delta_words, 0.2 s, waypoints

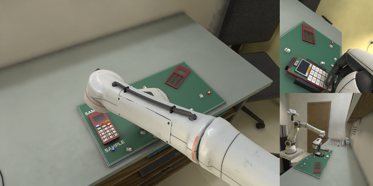R 63 651 419, 7 100 3, 90 -7 42, 3, tips 25 49 154, 26 85 157, 9 62 105, -14 57 94, -30 55 84. Base. Camera 688, 3 77 63, 100 -5 0

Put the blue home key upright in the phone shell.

R right 5 near 9 tipaway 0t499500500i500499500m500500500r500500500l500500500 B499500500
